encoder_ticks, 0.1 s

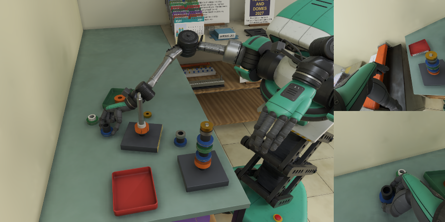R joints 120 54 -122 83 -131 49 -49, 732 -380 18, 57 25 -78, 41 -91 0, 26, tips 15 19 124, 15 74 125, 6 45 62, -10 43 56, -22 41 51. L joints 105 39 -44 102 66 -115 47, 530 172 281, 0 0 -100, -100 0 0, 96, tips 15 12 123, 21 -106 124, 4 -106 125, -13 -107 122, -28 -104 102. Torso joints 154. Base. Camera 1006 396 691, -48 -65 -59, -80 60 -1
3417,2664,664,2992,556,2606,1492,26,15,19,124,15,74,125,6,45,62,-10,43,56,-22,41,51,3247,2489,1548,3210,2794,741,2579,96,15,12,123,21,-106,124,4,-106,125,-13,-107,122,-28,-104,102,154,0,0,2048

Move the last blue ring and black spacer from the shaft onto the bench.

3412,2664,664,2991,550,2602,1497,11,14,24,123,15,69,124,6,45,62,-10,43,56,-21,40,52,3247,2489,1548,3210,2794,741,2579,96,15,12,123,21,-106,124,4,-106,125,-13,-107,122,-28,-104,102,154,0,0,2048
